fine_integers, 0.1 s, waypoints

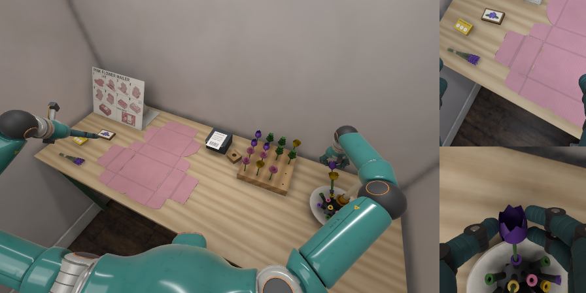R 576 -567 139, 16 -22 -96, -13 -97 20, 24, tips 0 -21 145, 12 19 147, -12 21 146. L 457 465 386, 60 23 -77, 8 -97 -23, 126, tips 0 75 145, 12 -74 147, -12 -74 147. Base. Camera 6 -117 898, 64 7 -76, 9 -100 -2
57628,-56672,13928,29091,-1590,2587,2413,0,-2119,14539,1151,1938,14658,-1152,2071,14622,45663,46533,38572,-27415,20,-9314,12610,0,7512,14545,1151,-7407,14654,-1151,-7407,14654,0,0,0

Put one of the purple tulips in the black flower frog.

56166,-56743,12737,29215,-1732,2561,910,0,-1884,14413,1152,1663,14583,-1152,1859,14566,45624,46554,38635,-27378,-1,-9479,12610,0,7515,14544,1152,-7407,14654,-1151,-7407,14654,28,15,-6
